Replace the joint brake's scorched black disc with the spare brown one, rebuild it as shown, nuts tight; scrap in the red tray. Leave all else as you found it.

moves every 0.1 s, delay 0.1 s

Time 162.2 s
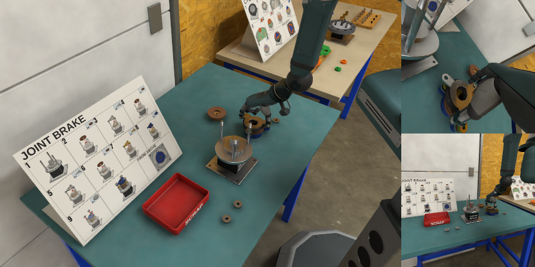C544 R547683459503600509411498546055t515499625i515595625m506543574e582543438

R503500506500502500500
R503500507
R504500507500502500500
R504500507
R503500506500501500500
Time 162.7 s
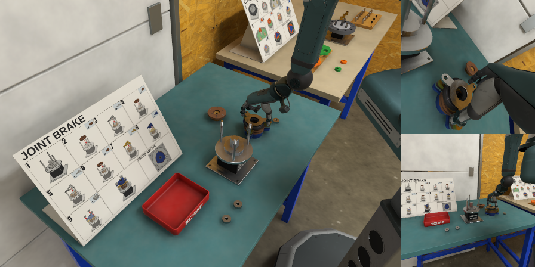C544 R549683462503600509413499549056t515499624i515595625m506543574e584543440

R501499502
R500498498
R499498497500499500500
hold
R500500500
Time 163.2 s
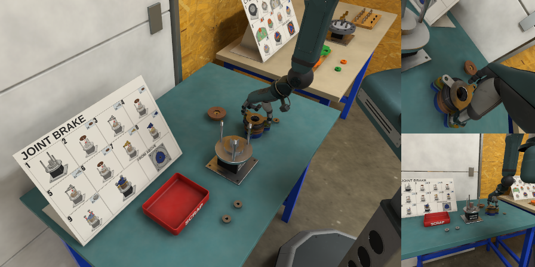C544 R549683462503600509413499549056t515499624i515595625m506543574e584543440

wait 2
R500501500
R499501501
R500501503500501500500
R502500505
R503500505500501500500
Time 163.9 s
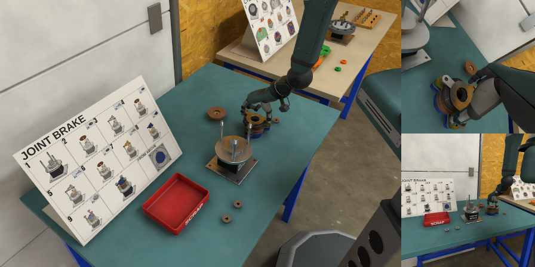C544 R549683463503600509413499549056t515499624i515595625m506543574e584543441

R503500505500501500500
R503500505500502500500
R503500505
R501499502
R500498498
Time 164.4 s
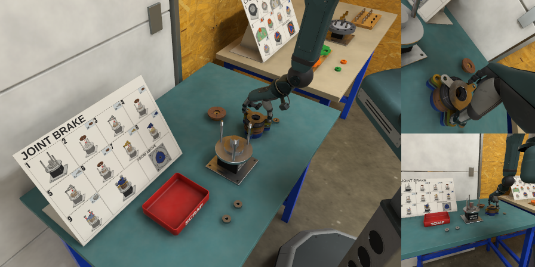C544 R550683465503600509414499551056t515499624i515595625m506543574e585543442

R499498498500499500500
hold
R500500500
hold
R500498500t500499500i500501500
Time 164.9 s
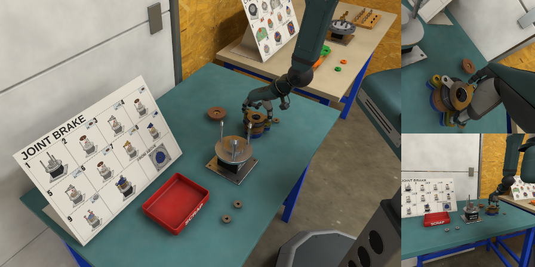C544 R550683465503600509414499550056t515499624i515595625m506543574e585543441

R500490500
R499480500
R493476503502498500500
R486479506503495499500
R476487510505491498500
